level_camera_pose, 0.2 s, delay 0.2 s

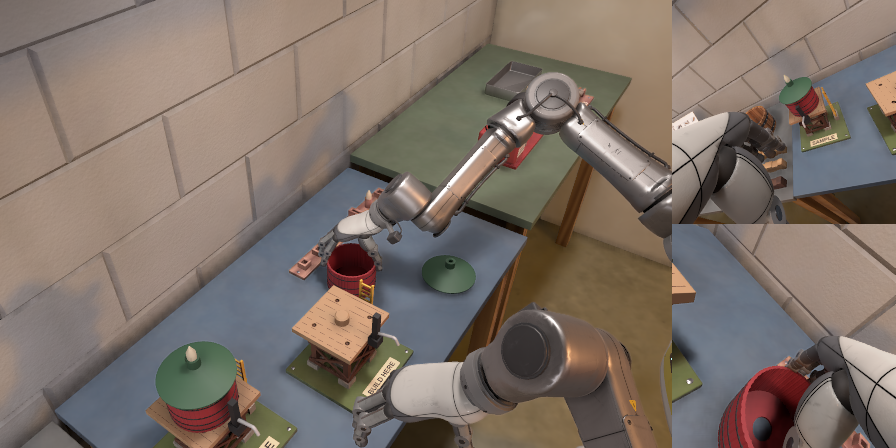R 27 900 931, 0 100 0, -97 0 26, 104, tips 9 -11 132, 25 113 134, 7 114 134, -12 110 132. L 93 639 369, 0 100 0, 97 0 -24, 104, tips 9 10 133, 25 -112 135, 6 -113 135, -11 -113 131. Base. Camera 969, 0 64 77, 100 1 0
R507725483500600500403500526104t500500500i500500500m500500500r500500500 L523660342500600500597500476104t500500500i500500500m500500500r500500500 B500500500

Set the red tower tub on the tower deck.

R507713479500600499403500523093t499513502i499490503m500494501r500497501
